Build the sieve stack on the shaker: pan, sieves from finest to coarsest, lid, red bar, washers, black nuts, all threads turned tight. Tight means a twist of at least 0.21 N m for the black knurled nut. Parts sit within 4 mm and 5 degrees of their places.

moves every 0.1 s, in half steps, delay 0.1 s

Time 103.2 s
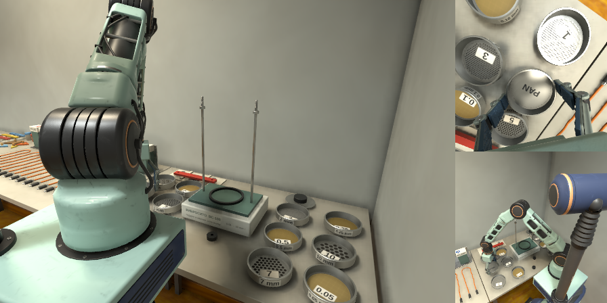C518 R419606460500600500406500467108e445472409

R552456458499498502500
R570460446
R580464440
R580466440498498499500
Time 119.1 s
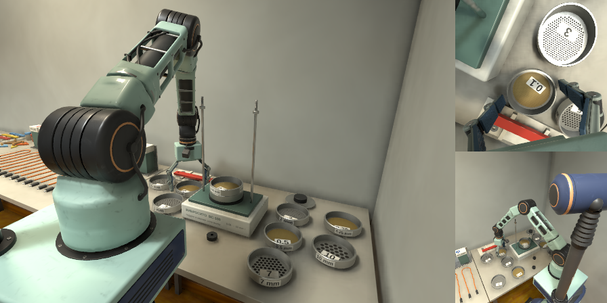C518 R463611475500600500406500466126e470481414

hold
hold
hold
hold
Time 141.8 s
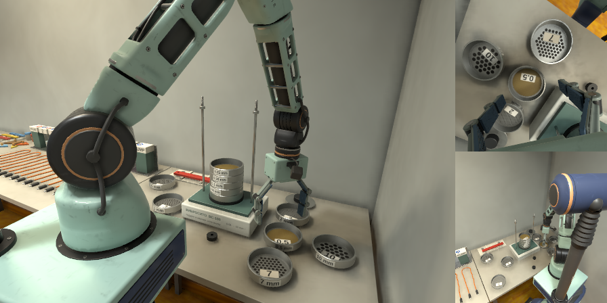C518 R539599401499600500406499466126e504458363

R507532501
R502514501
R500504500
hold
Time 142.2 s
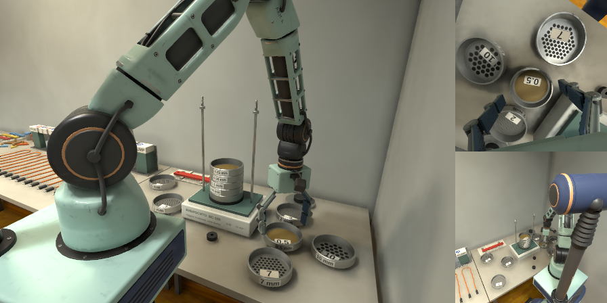C518 R540605401500600500406500466126e509463366

hold
hold
R500512500
R500526500
R500530500
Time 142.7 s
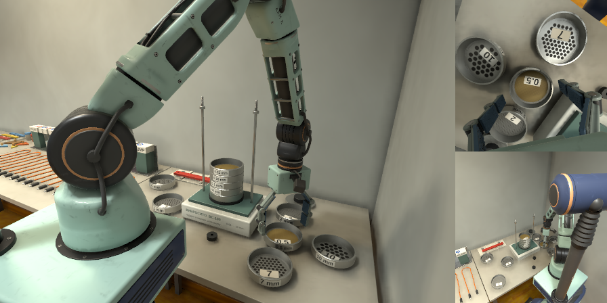C518 R540606401500600500406500466126e509464366

R502524501
R500514500
hold
hold
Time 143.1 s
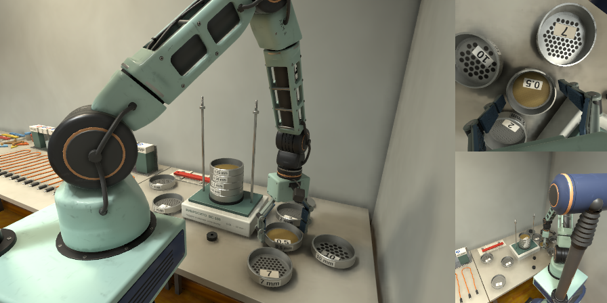C518 R541612402500600500406500466126e511467368

R500498500500500500469
hold
hold
hold
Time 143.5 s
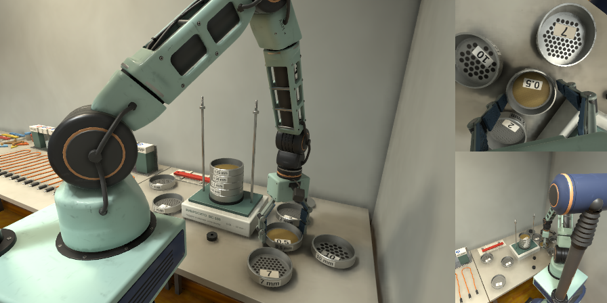C518 R540611401500600500406500466114e511467368

hold
hold
hold
hold
R500480500
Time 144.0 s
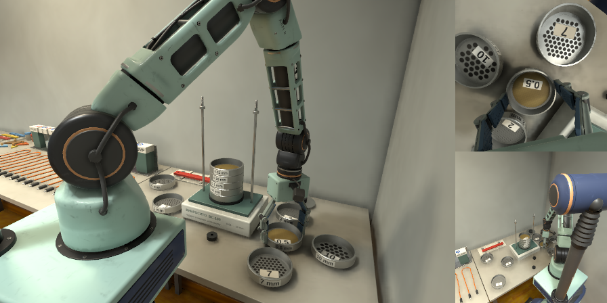C518 R540611401500600500406500466108e511467368

R499454502
R490428499
R476414498
R457408500
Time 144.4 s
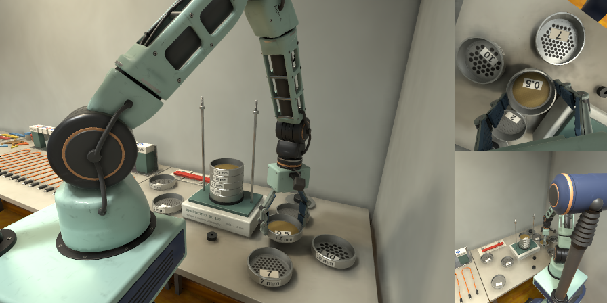C518 R540602401500600500406500466108e506461365

R442410503
R431416507
R424420509
R421424512
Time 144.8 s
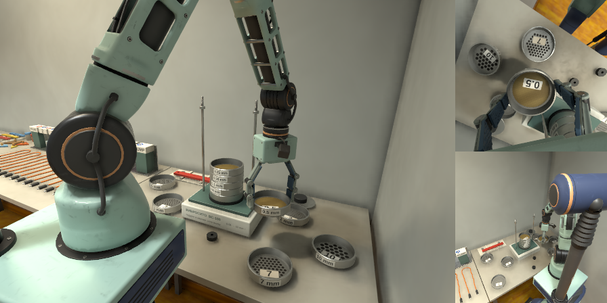C518 R528583402501600500406501466108e489448358

R420428516
R415432525500498503500
R413442534
R420458550
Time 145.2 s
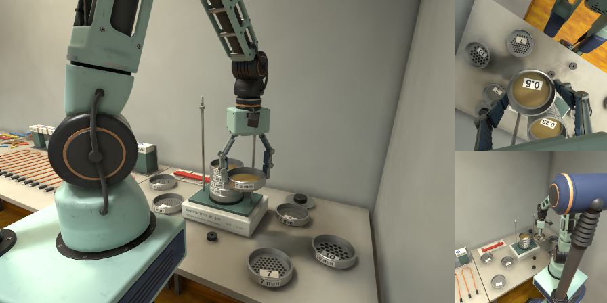C518 R510567405501600500406501465108e470441352

R434476568
R458490583
R484498589
R509502582e556522545
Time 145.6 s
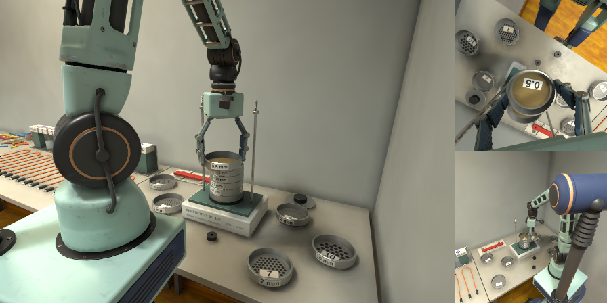C518 R496561419501600499406500465108e467440354

R522504569e553522540
R520512544503502500500
R512520520
R505514507
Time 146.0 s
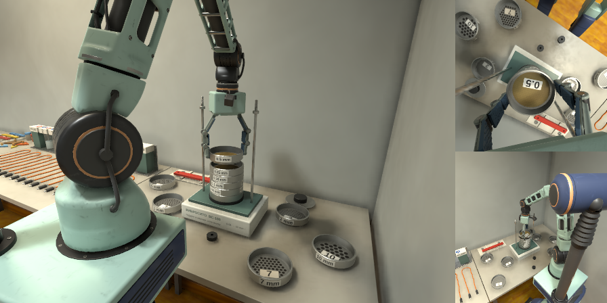C518 R499562434500600499406499466108e478445364

R502504501
hold
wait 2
R500502500
R500506500
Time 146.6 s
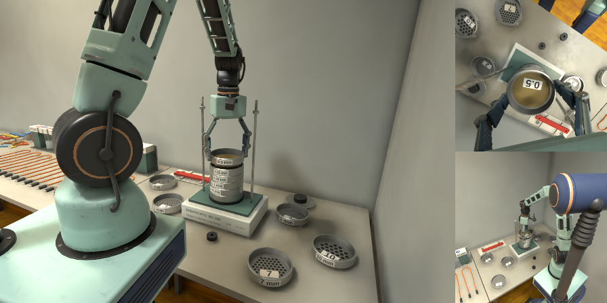C518 R500564434500600500406500466108e479446365

R498514499
R498518499
R500512500
hold
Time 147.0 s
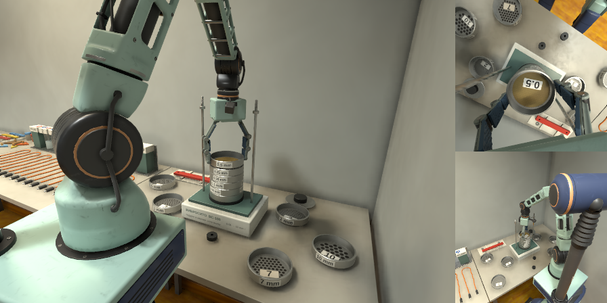C518 R500567434500600500406500466108e480447366

hold
R500502500500500500518
hold
hold
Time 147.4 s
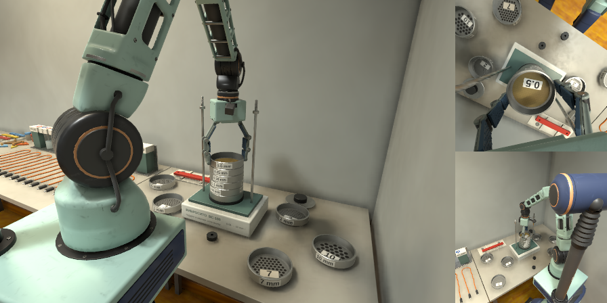C518 R500567434500600500406500466110e480447366

hold
hold
hold
R502488501
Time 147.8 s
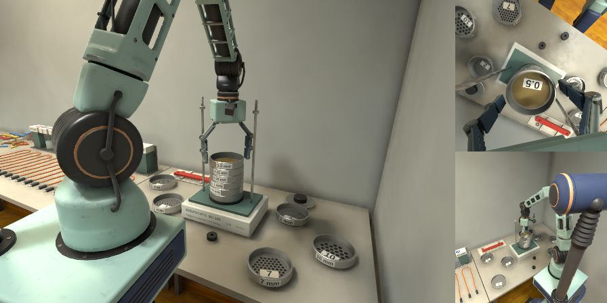C518 R500567434500600500406500466126e480447366

R502468501
R492460493
R479462482
R458468469500498500500
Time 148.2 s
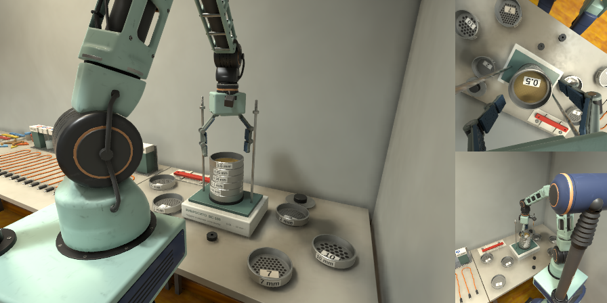C518 R499561433500600500406500466126e478445364

R434474460
R415486461499498502500
R405502476499498502500
R399518492
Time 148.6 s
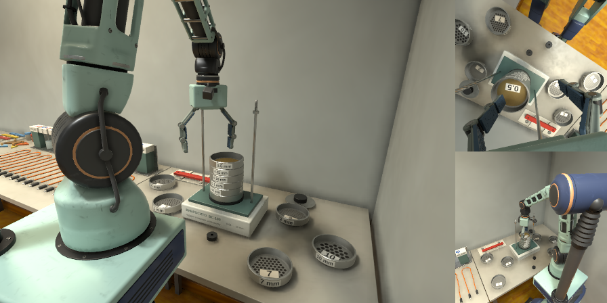C518 R484556426500600500406500465126e466440355

R398530505499498502500
R402538510
R403544512
R403548512
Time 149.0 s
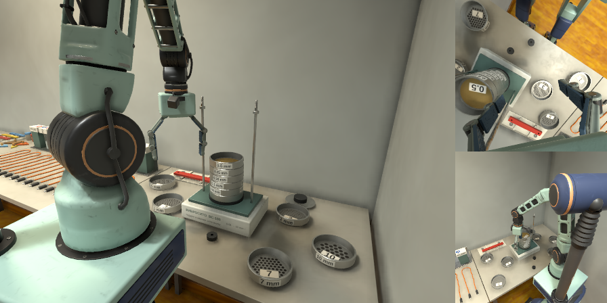C518 R462564427500600500407500464126e462440356

R407550510500502500500
R407552507
R408554506e502524565
R411558505
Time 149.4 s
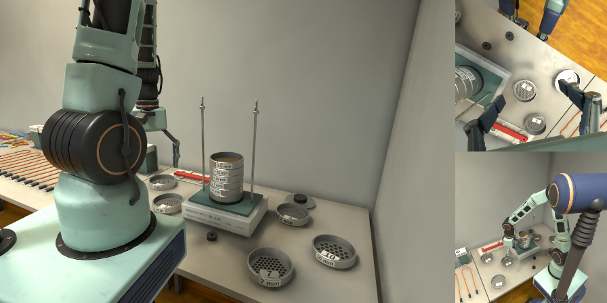C518 R441575429501600500407501464126e463443368

R413558507
R411560505502502501500
R412560504
R415562504
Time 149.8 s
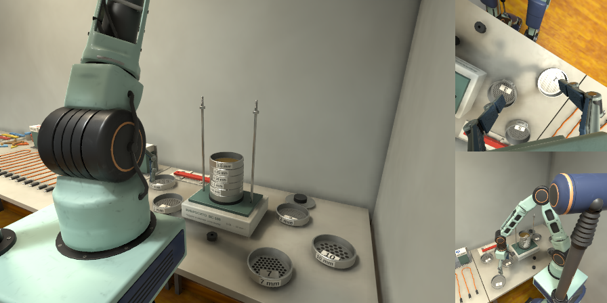C518 R421588430501600500406501465126e458450385

R420562505
R439558503500500500500
R465554501
R486540501
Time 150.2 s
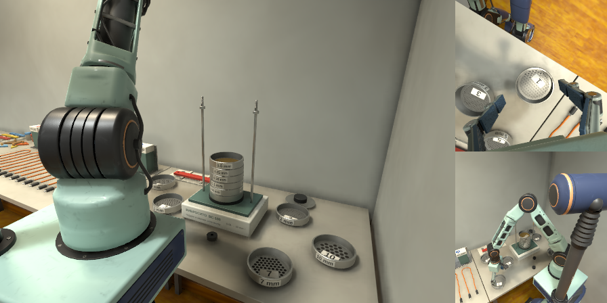C518 R406601431501600499406500465126e446460398

R497520500
R500508500
hold
hold
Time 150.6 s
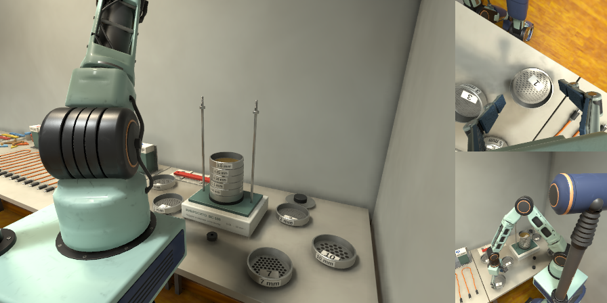C518 R405606431500600500406500465126e443463401

hold
R499512502
R499526502
R499530502
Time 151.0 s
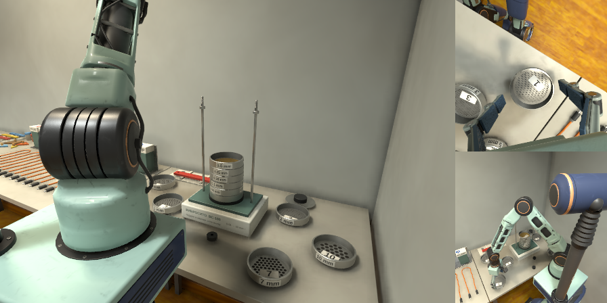C518 R405607431500600500406500465126e443464402

R497524500
R500514500
hold
R500500500
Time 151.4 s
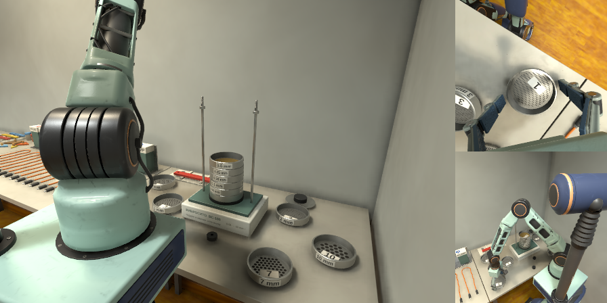C518 R405612431500600500406500465126e440467404

R500500500500500500469
hold
hold
hold
R500500500
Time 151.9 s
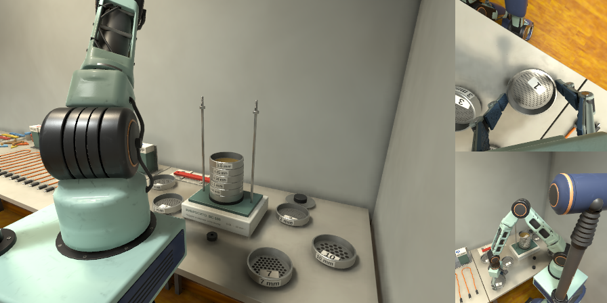C518 R405612431500600500406500465109e440467404

hold
hold
hold
R500478500
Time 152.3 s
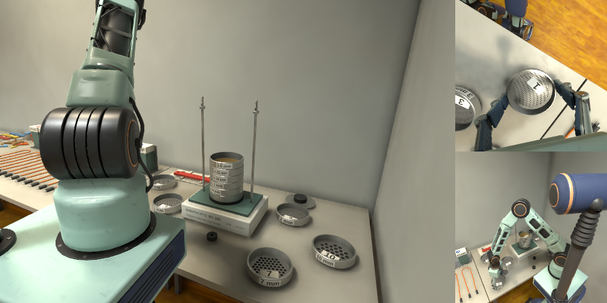C518 R405612431500600500406500465108e440467404

R503456500
R521446497
R542444494
R566440491500502500500
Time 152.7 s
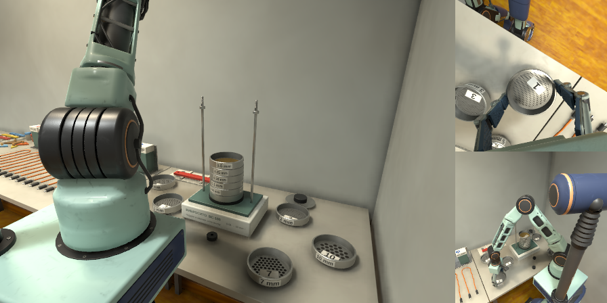C518 R408603431500600500406500465108e444462400

R583438489e569456444
R589440489499500502500e569460438
R591438489
R591438489
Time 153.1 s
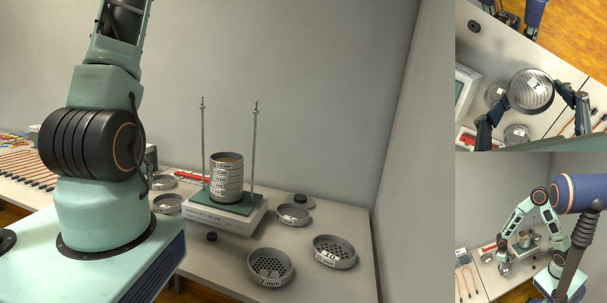C518 R426589428499600500406500466108e458452387

R589438489498502499500
R589438489
R589438489500502500500
R589436492
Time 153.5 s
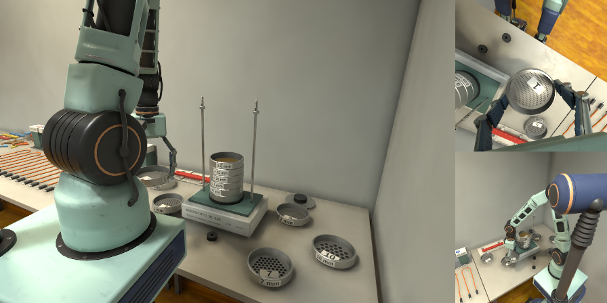C518 R446576426500600500406500467108e464444370

R587434493
R590438493
R595444494
R600454496
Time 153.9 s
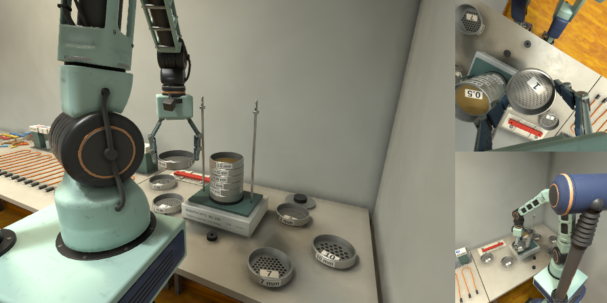C518 R465562424499600500405499467108e461440355

R602464503
R602478519
R599488535
R586498544500498497500
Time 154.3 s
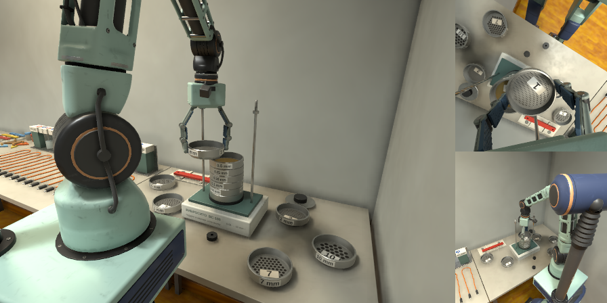C518 R487555426499600500406499467108e465440354

R564506545
R538516533501498498500
R517522517
R505516507
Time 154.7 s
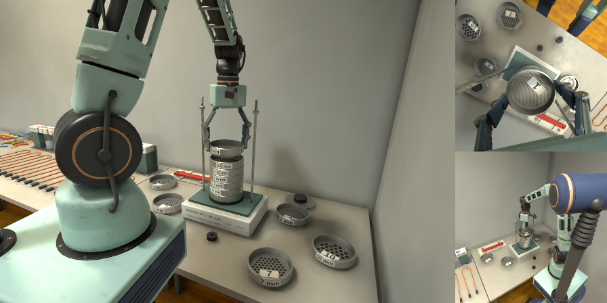C518 R500557434499600499406499466108e476444362

hold
hold
R500498500
hold
R500502500
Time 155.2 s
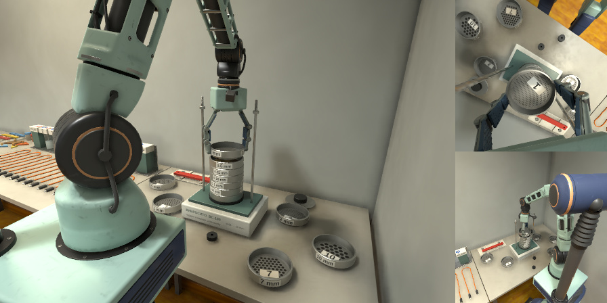C518 R500558435500600500406500466108e478445363

R500508500
R500514500
R500518500
R500512500
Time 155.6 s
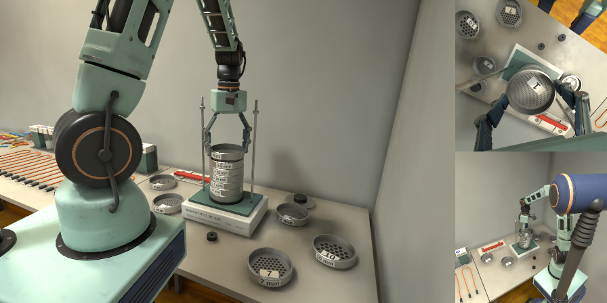C518 R500561435500600500406500466108e478445363

hold
hold
R500500500500500500518
hold
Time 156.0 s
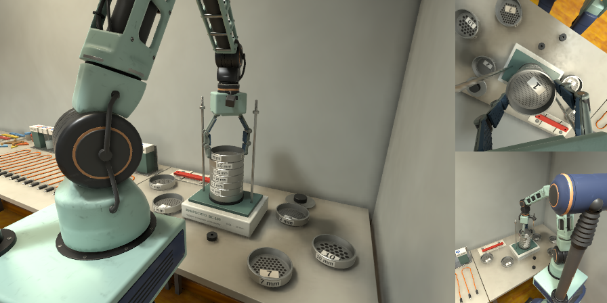C518 R500562435500600500406500466108e479446364

hold
hold
R500498500
R500480500
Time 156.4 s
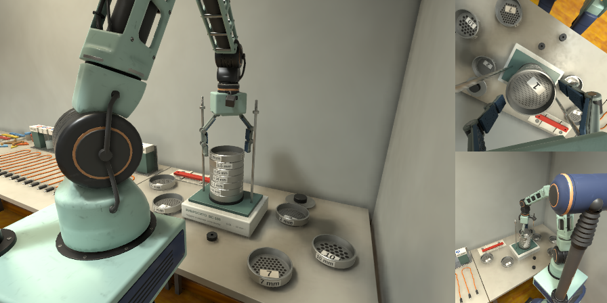C518 R500562435500600500406500466126e479446364

R502462501
R515462505500496500500
R532470512500494500500
R560480522500490500500e538516511
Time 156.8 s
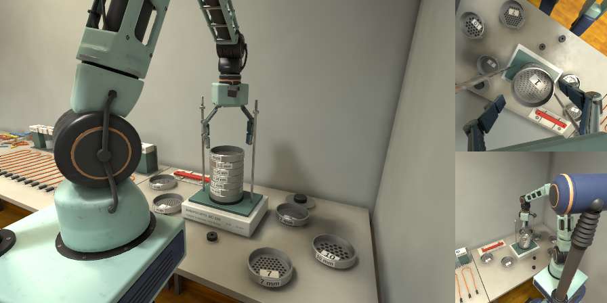C518 R502555435500600500407500464126e477445362

R582488531500486500500
R597498531500484500500
R599510529500486500500
R595528524500490500500
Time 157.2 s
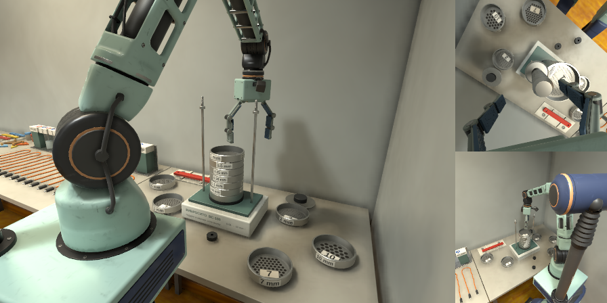C518 R520553442499600500411499454126e488450366

R592546516501492498500
R578566501
R563580488
R546588474500502497500
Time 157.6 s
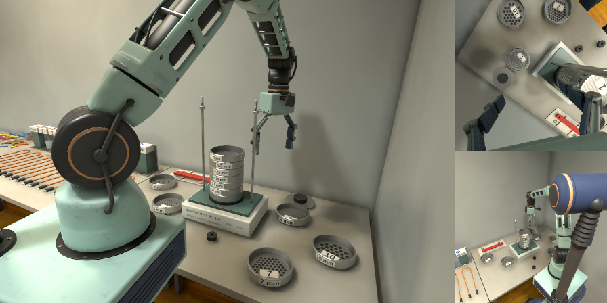C518 R539564444499600500413499450126e501460372

R536594465500506497500
R531592461501512498500
R532592459501516498500
R537592463501518498500
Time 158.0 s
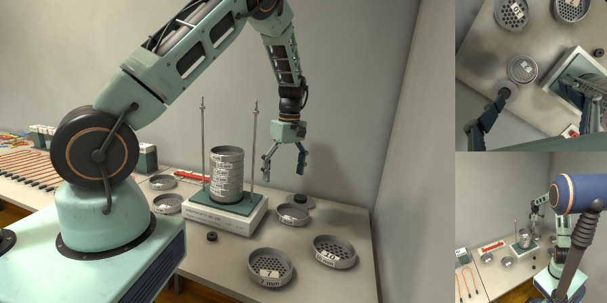C518 R547584436499600500410499456126e509467374

R534588469500516500500e539542504
R525574480498512499500e532540506
R513556490e519530508
R503534497e509516508
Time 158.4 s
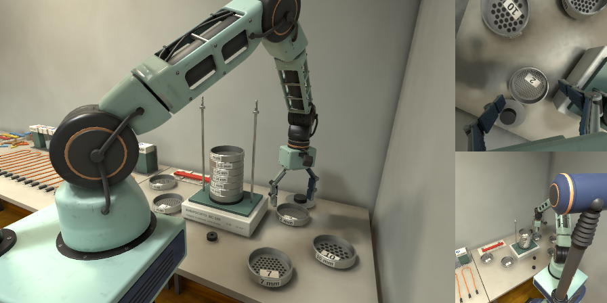C518 R554602430500600500406499465126e516476375

R501514498501500498500e502506504
R500504500
hold
hold
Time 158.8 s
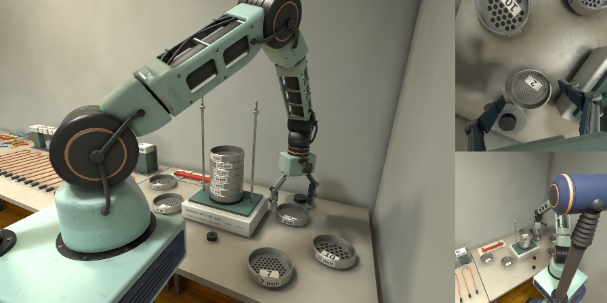C518 R554605430500600500406500466126e517478376

hold
R503512503
R506524505
R506528505
R503524503
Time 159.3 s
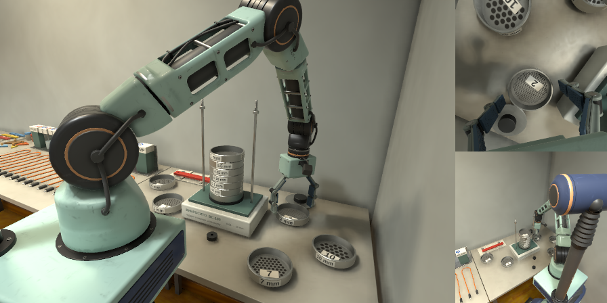C518 R555608431500600500406500466126e518480377

R500514500
R500504500
hold
R498500499500500500469
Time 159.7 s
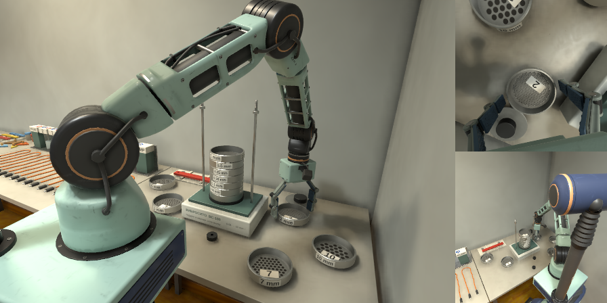C518 R555611431500600500406500466126e519482378

hold
hold
hold
hold
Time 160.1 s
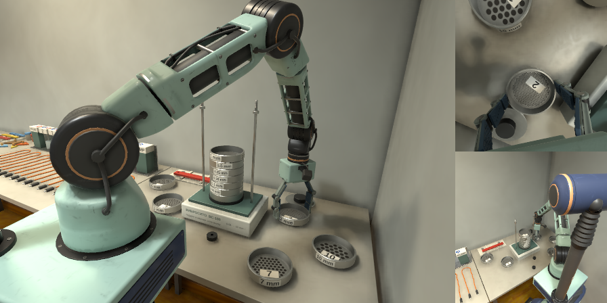C518 R555611431500600500406500465107e519482378

hold
hold
hold
R502478501
R499454502
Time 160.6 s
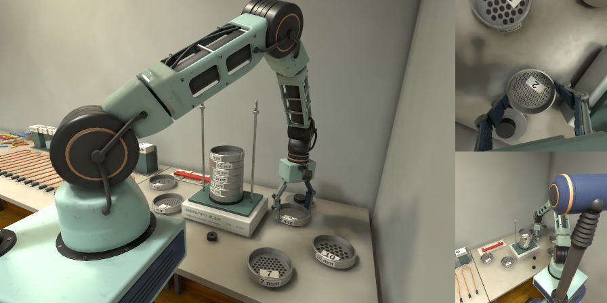C518 R555611431500600500406500466107e519482378

R492428506
R481412513
R468402522
R460402529
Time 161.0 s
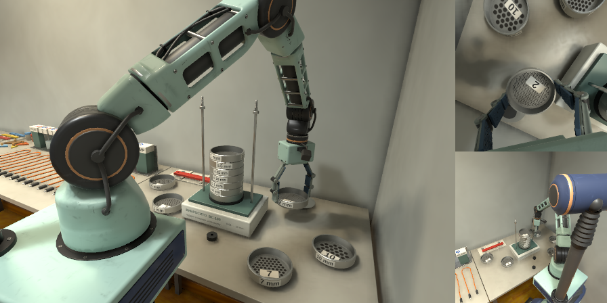C518 R552594433500600500406501466107e514474375

R458402530
R456404530
R454404529
R453406528
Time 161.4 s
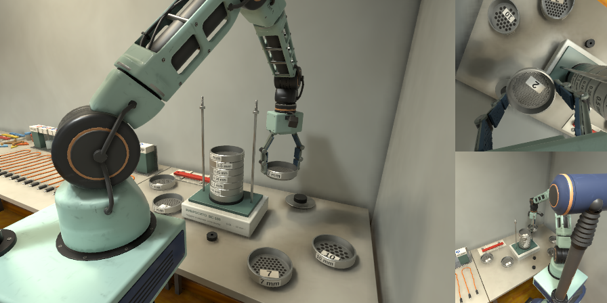C518 R542573440501600500406501465107e504463373

R443410527
R432422524
R416440515
R402458503500500503500e454466479
